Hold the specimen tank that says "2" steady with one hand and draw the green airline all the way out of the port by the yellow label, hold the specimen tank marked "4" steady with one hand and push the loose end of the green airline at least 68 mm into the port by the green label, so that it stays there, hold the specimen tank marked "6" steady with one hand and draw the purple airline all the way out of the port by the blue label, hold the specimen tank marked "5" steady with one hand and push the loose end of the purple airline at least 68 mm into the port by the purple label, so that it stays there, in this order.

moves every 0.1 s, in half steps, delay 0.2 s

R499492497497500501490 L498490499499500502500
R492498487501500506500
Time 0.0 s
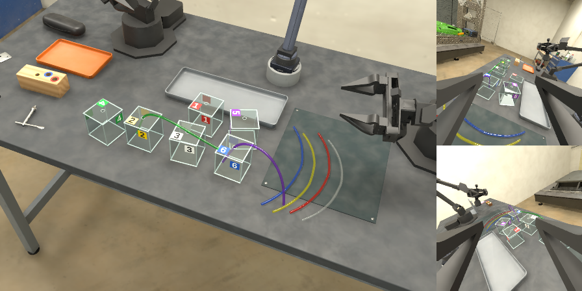C547 R459643495561519423421522443066 L568652423402508515513475596066

R482506469506502513479
R472512451508502524500
R466516439510502533482
R462518434511500538500
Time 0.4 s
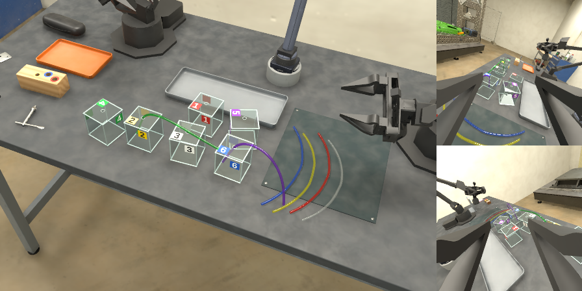C547 R457645492560525424420520444042 L569653423402509516513474596066

R460518433510498543482
R458520429509496549500
R455522426508492553487
R451528418507486562500
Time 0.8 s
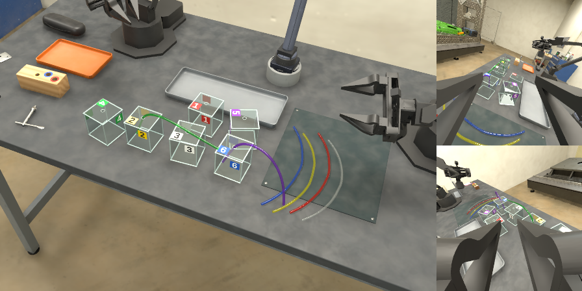C547 R451650482553543427417507444015 L568653423402509516513474596066

R445536409509480570493
R439546400511472579500
R436552394513464583500
R436558394515458584500
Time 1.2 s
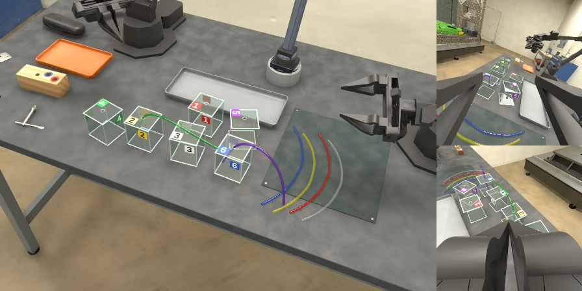C547 R443657470541565436425483436000 L568653423402509516513474596066

R436562394519452581500
R441564400520454572500
R448566408518458560500
R465564429513470542500
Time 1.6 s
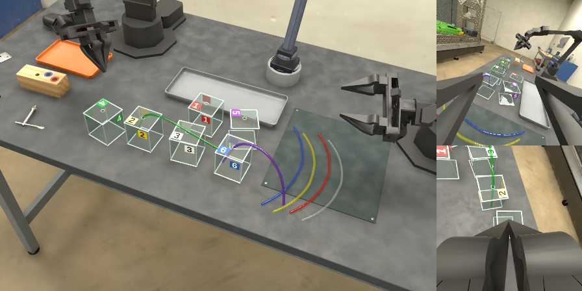C547 R434669454522585453455466418000 L568653423402509516513474596066

R483560456
R496540473
R501518484
hold
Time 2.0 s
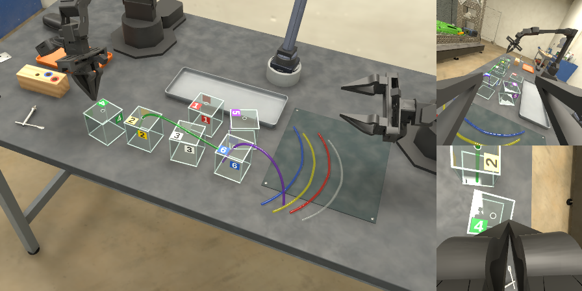C547 R430680446512591461472466410000 L568653423402509516513474596066

hold
R502498497
R503510492
R502524489
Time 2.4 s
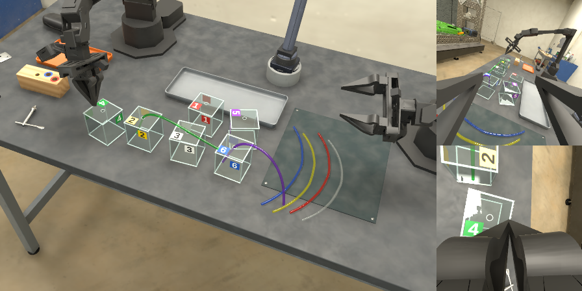C547 R430681445511591461472465411000 L568653423402509516513474596066

R502534489
R503536492
R502532497
R505526503
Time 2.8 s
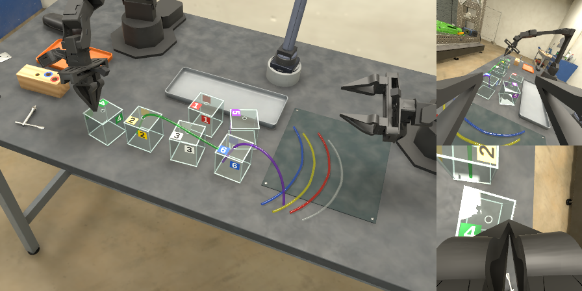C547 R430686444511591461473465410000 L568653423402509516513474596066

R511508512496500499500
R523500527496502499500
R531498540
R536500547500502500500
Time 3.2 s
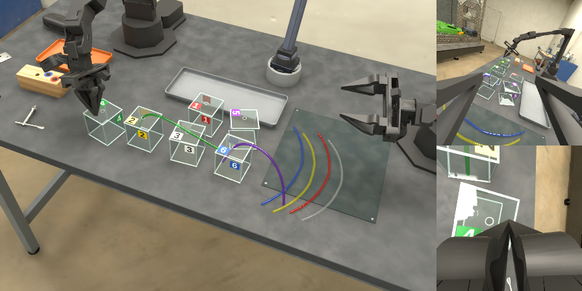C547 R430688445511590458472462412000 L568653423402509516513474596066

R539500550500500500500
R538502548
R538502548
R538502548
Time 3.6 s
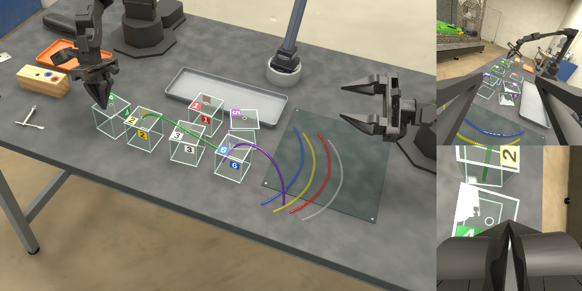C547 R435688452510590457470462412000 L568653423402509516513474596066

R538502548
R539502547502496501500
R539504547
R535504545501494503500
